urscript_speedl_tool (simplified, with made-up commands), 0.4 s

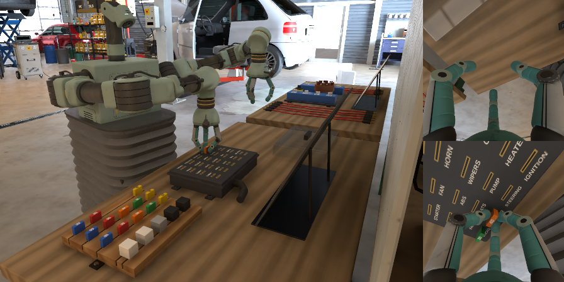R -21 410 1047, 0 100 0, -87 0 49, 9, tips 0 -15 145, 7 9 145, -7 9 144. L 188 294 1321, 0 100 0, -49 0 -87, 71, tips 0 43 146, 37 -22 146, -37 -22 146. Base. Camera 1334, 0 34 94, 100 1 0

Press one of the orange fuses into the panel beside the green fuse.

right: speedl(in_tool([0.008, 0.002, -0.040, 0.00, 0.00, 0.00]), a=5)
right: rq_move(237)
right: set_thumb([0.000, 0.004, -0.001])
right: set_index([0.000, 0.000, 0.000])
right: set_middle([-0.003, 0.002, 0.000])
left: speedl(in_tool([-0.001, 0.000, -0.001, 0.00, 0.00, 0.00]), a=5)
left: rq_move(127)
left: set_thumb([0.000, 0.000, 0.000])
left: set_index([0.000, 0.000, 0.000])
left: set_middle([0.000, 0.000, 0.000])
set_base([0.000, 0.000, 0.000])
